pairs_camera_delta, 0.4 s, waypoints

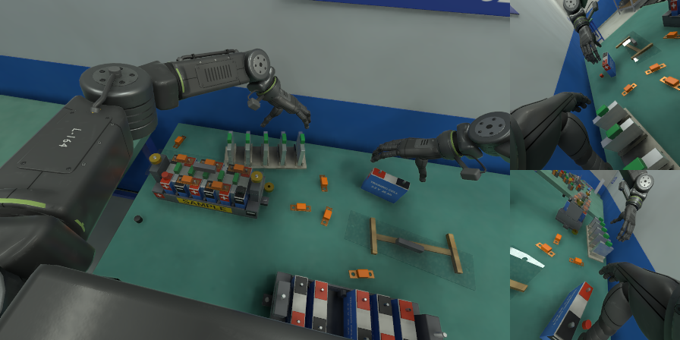R 373 -1 610, 0 57 82, -85 -44 30, 81, tips 12 -22 97, 18 101 97, 4 101 98, -10 102 95, -24 98 77. L 87 -127 671, 0 57 82, -100 -1 1, 81, tips 13 23 96, 18 -101 97, 4 -103 98, -10 -102 95, -24 -99 77. Base. Head 12 55. Camera 1469, 0 -57 -82

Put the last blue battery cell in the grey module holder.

R: position x=+2 y=+2 z=-2 rotation rx=+0.1 ry=-0.1 rz=+0.1 thumb thumb_x=+0 thumb_y=+0 thumb_z=+0 middle middle_x=+0 middle_y=+0 middle_z=+0 ring ring_x=+0 ring_y=+0 ring_z=+0 little little_x=+0 little_y=+0 little_z=+0 | L: position x=+2 y=+2 z=-3 rotation rx=+0.1 ry=-0.1 rz=+0.0 thumb thumb_x=+0 thumb_y=+0 thumb_z=+0 index index_x=+0 index_y=+0 index_z=+0 middle middle_x=+0 middle_y=+0 middle_z=+0 ring ring_x=+0 ring_y=+0 ring_z=+0 little little_x=+0 little_y=+0 little_z=+0 | base forward=-1 left=-1 turn_left=+0.0 | head pan=+0.2 tilt=+0.0
